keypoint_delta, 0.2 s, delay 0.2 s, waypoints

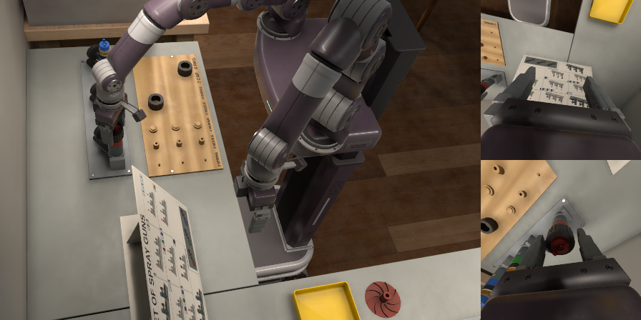R -181 1158 844, 0 100 0, -30 0 -95, 62. L 165 958 526, 0 100 0, 23 0 -97, 94. Base. Camera 1315, 12 82 56, 99 -15 0

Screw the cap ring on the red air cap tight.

R499500500431501491572501511 L500500500499500501499499501 B500500500
